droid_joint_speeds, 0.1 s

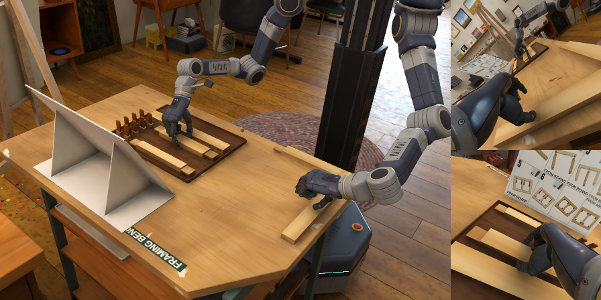R joints 59 25 -46 85 39 -68 -9, 526 -298 27, 0 26 -97, 100 0 0, 28, tips 15 17 124, 15 77 125, 6 44 75, -10 40 66, -21 39 60. L joints 38 52 -57 44 101 -87 -98, 536 176 44, 0 -37 -93, 0 93 -37, 29, tips 15 -16 124, 15 -77 125, 6 -44 74, -10 -40 66, -21 -39 60. Torso joints 579. Base. Camera 1358 513 778, -66 -50 -56, -62 78 3

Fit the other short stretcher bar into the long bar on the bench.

[0.01, -0.02, 0.00, 0.00, -0.01, 0.01, -0.02, 0.72, 0.000, 0.019, 0.000, 0.000, -0.020, 0.000, 0.000, 0.000, 0.000, 0.000, 0.000, 0.000, 0.000, 0.000, 0.000, 0.00, 0.00, 0.00, 0.00, 0.00, 0.00, 0.00, 0.60, 0.000, 0.000, 0.000, 0.000, 0.000, 0.000, 0.000, 0.000, 0.000, 0.000, 0.000, 0.000, 0.000, 0.000, 0.000, 0.000, 0.000, 0.000, 0.00]
